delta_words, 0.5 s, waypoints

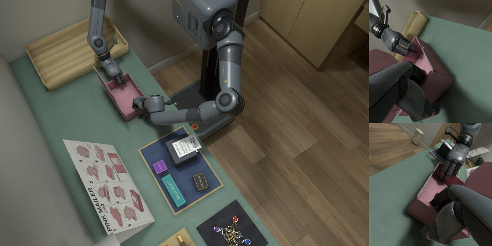R -364 1239 885, 0 100 1, 56 0 -83, 25, tips 16 26 123, 25 68 124, 6 68 124, -13 40 67. L -230 1248 684, -26 95 -17, 57 0 -82, 26, tips 17 -26 123, 25 -69 125, 6 -69 125, -13 -40 67. Base. Camera 2063, -1 90 45, 100 1 0

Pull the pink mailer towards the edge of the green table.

R left 2 away 2 tipaway 0 close 15t500500500i500495499m500494498r500500500 L right 1 down 3 near 4 tipaway 0 close 15t500499500i499506499m500505498r500499500 B506500500
